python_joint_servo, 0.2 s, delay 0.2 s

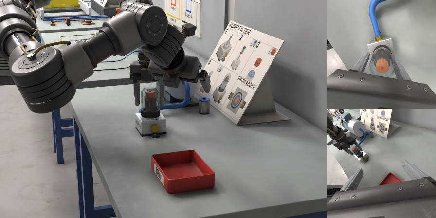R joints 33 78 -12 112 -67 23 -107, 480 -399 233, 41 67 -63, 82 -57 -7, 110. L joints 110 -18 -119 85 -56 22 -99, 453 -100 96, 0 0 -100, 91 -41 0, 66. Torso joints 745. Base. Camera 138 -1658 596, 21 93 -31, 97 -23 -1
right.servo_j([0.568, 1.364, -0.206, 1.951, -1.174, 0.405, -1.872])
right.gripper.move(0.110)
left.servo_j([1.916, -0.323, -2.071, 1.486, -0.981, 0.379, -1.730])
left.gripper.move(0.066)
torso.move(0.745)
base.move(0.000, 0.000, 0.000)

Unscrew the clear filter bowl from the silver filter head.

right.servo_j([0.565, 1.365, -0.205, 1.952, -1.171, 0.405, -1.872])
left.servo_j([1.942, -0.336, -2.112, 1.496, -0.926, 0.399, -2.430])
left.gripper.move(0.065)
